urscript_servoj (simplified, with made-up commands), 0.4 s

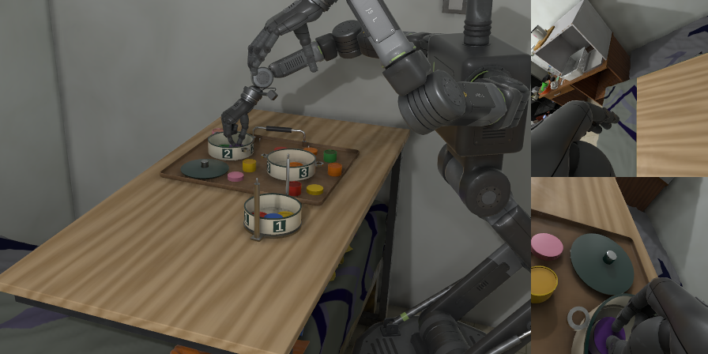R joints 91 56 -113 66 117 -33 -28, 590 -412 55, -1 -1 -100, 91 41 -1, 0, tips 15 36 124, 16 56 124, 7 43 68, -10 41 60, -22 40 54. L joints 107 44 -49 79 68 -109 25, 524 318 493, 0 0 -100, -100 0 0, 96, tips 15 12 123, 21 -106 124, 4 -106 125, -13 -107 122, -28 -104 102. Torso joints 282. Base. Camera 674 1601 832, -8 -91 -41, -100 9 1
right: servoj([1.5873, 0.9792, -1.9768, 1.1457, 2.0422, -0.5751, -0.4878])
right: rq_move(255)
right: set_thumb([0.015, 0.036, 0.124])
right: set_index([0.016, 0.056, 0.124])
right: set_middle([0.007, 0.043, 0.068])
right: set_ring([-0.010, 0.041, 0.060])
right: set_little([-0.022, 0.040, 0.054])
left: servoj([1.8641, 0.7650, -0.8634, 1.3739, 1.1880, -1.9066, 0.4385])
left: rq_move(0)
left: set_thumb([0.015, 0.012, 0.123])
left: set_index([0.021, -0.106, 0.124])
left: set_middle([0.004, -0.106, 0.125])
left: set_ring([-0.013, -0.107, 0.122])
left: set_little([-0.028, -0.104, 0.102])
set_torso([0.282])
set_base([0.000, 0.000, 0.0000])

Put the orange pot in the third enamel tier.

right: servoj([1.7582, 1.0982, -2.0776, 1.4076, 1.9025, -0.5866, -0.3270])
right: rq_move(157)
right: set_thumb([0.015, 0.011, 0.125])
right: set_index([0.015, 0.082, 0.126])
right: set_middle([0.007, 0.043, 0.074])
right: set_ring([-0.010, 0.041, 0.064])
right: set_little([-0.022, 0.040, 0.058])
left: servoj([1.8653, 0.7668, -0.8618, 1.3785, 1.1895, -1.9093, 0.4408])
set_base([0.000, 0.000, -0.0001])
